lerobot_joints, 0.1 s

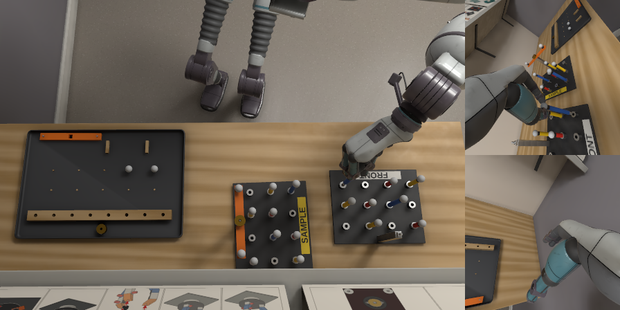R joints 119 65 -43 100 -112 102 -146, 734 -474 316, 0 0 -100, 98 -20 0, 119, tips 21 -14 152, 30 130 154, 6 130 155. L joints 130 106 -78 131 99 -54 -29, 543 459 157, 37 17 -91, -64 75 -13, 2, tips 19 -42 153, 24 -74 155, 9 -56 78. Torso joints 290. Camera 854 236 1154, -26 -7 -96, -29 96 0
{"right_j1.pos": 119.0, "right_j2.pos": 64.7, "right_j3.pos": -42.8, "right_j4.pos": 99.6, "right_j5.pos": -112.3, "right_j6.pos": 102.2, "right_j7.pos": -145.7, "right_grip.pos": 100, "right_thumb_x.pos": 21.3, "right_thumb_y.pos": -13.6, "right_thumb_z.pos": 151.9, "right_index_x.pos": 29.9, "right_index_y.pos": 129.6, "right_index_z.pos": 153.6, "right_middle_x.pos": 5.7, "right_middle_y.pos": 130.3, "right_middle_z.pos": 154.5, "left_j1.pos": 130.3, "left_j2.pos": 105.8, "left_j3.pos": -77.9, "left_j4.pos": 131.1, "left_j5.pos": 99.0, "left_j6.pos": -54.0, "left_j7.pos": -29.4, "left_grip.pos": 2, "left_thumb_x.pos": 18.9, "left_thumb_y.pos": -42.2, "left_thumb_z.pos": 152.7, "left_index_x.pos": 23.9, "left_index_y.pos": -74.3, "left_index_z.pos": 154.8, "left_middle_x.pos": 9.0, "left_middle_y.pos": -55.8, "left_middle_z.pos": 78.3, "t1.pos": 289.9}

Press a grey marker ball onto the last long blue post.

{"right_j1.pos": 119.0, "right_j2.pos": 64.7, "right_j3.pos": -42.8, "right_j4.pos": 99.5, "right_j5.pos": -112.4, "right_j6.pos": 102.2, "right_j7.pos": -145.7, "right_grip.pos": 100, "right_thumb_x.pos": 21.2, "right_thumb_y.pos": -13.5, "right_thumb_z.pos": 151.9, "right_index_x.pos": 30.0, "right_index_y.pos": 129.5, "right_index_z.pos": 153.6, "right_middle_x.pos": 5.7, "right_middle_y.pos": 130.2, "right_middle_z.pos": 154.5, "left_j1.pos": 129.6, "left_j2.pos": 105.7, "left_j3.pos": -78.4, "left_j4.pos": 131.0, "left_j5.pos": 98.7, "left_j6.pos": -53.4, "left_j7.pos": -29.6, "left_grip.pos": 0, "left_thumb_x.pos": 20.5, "left_thumb_y.pos": -54.4, "left_thumb_z.pos": 149.4, "left_index_x.pos": 25.8, "left_index_y.pos": -62.0, "left_index_z.pos": 150.9, "left_middle_x.pos": 9.0, "left_middle_y.pos": -55.8, "left_middle_z.pos": 78.2, "t1.pos": 289.9}
